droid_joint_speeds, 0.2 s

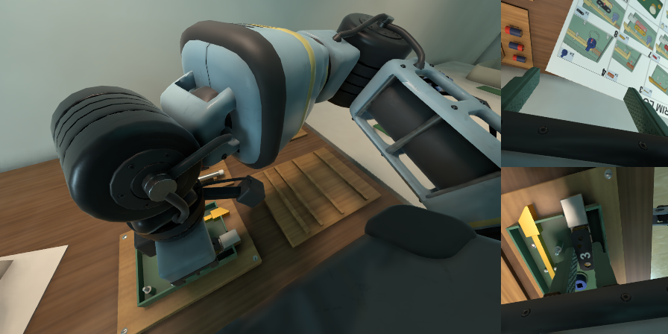R joints 140 14 -86 122 -74 89 -162, 340 -3 52, 0 0 -100, -100 1 0, 21. L joints 170 60 -75 114 -66 114 -120, 397 300 317, 41 0 -91, 0 100 0, 110. Torso joints 259. Base. Head -27 48. Camera 228 -36 338, 60 -31 -74, -45 -89 0

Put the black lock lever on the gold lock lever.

[-0.01, -0.03, -0.04, 0.01, -0.06, -0.01, 0.03, 1.00, 0.00, 0.00, 0.00, 0.00, 0.00, 0.00, 0.00, 0.00, 0.000, 0.000, 0.000, 0.00, 0.00, 0.00]
